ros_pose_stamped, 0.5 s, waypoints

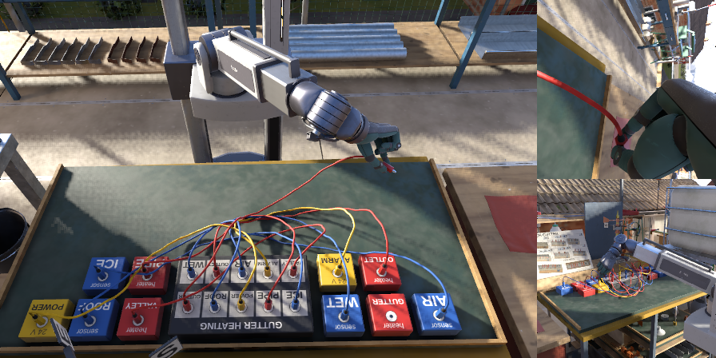R 568 375 193, 42 44 -79, -75 66 -3, 0, tips 15 37 121, 16 59 122, 7 33 70, -8 28 63, -17 31 56. Base. Camera 1141 66 849, -64 4 -77, 7 100 0
pose: {position: {x: 0.5682, y: 0.3751, z: 0.1928}, orientation: {x: -0.392, y: 0.861, z: 0.120, w: 0.300}}
gripper: {position: 0.0000}
thumb: {thumb_x: 0.0150, thumb_y: 0.0374, thumb_z: 0.1211}
index: {index_x: 0.0162, index_y: 0.0592, index_z: 0.1217}
middle: {middle_x: 0.0066, middle_y: 0.0328, middle_z: 0.0701}
ring: {ring_x: -0.0077, ring_y: 0.0283, ring_z: 0.0633}
little: {little_x: -0.0171, little_y: 0.0312, little_z: 0.0558}
base: {forward: 0.0000, left: 0.0000, turn_left: 0.000}

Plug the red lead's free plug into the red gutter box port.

pose: {position: {x: 0.6477, y: 0.3396, z: 0.2166}, orientation: {x: -0.151, y: 0.962, z: 0.019, w: 0.225}}
thumb: {thumb_x: 0.0202, thumb_y: 0.0700, thumb_z: 0.1022}
index: {index_x: 0.0231, index_y: 0.0253, index_z: 0.1057}
middle: {middle_x: 0.0067, middle_y: 0.0330, middle_z: 0.0700}
ring: {ring_x: -0.0080, ring_y: 0.0284, ring_z: 0.0621}
little: {little_x: -0.0160, little_y: 0.0312, little_z: 0.0559}
base: {forward: 0.0001, left: -0.0001, turn_left: 0.000}
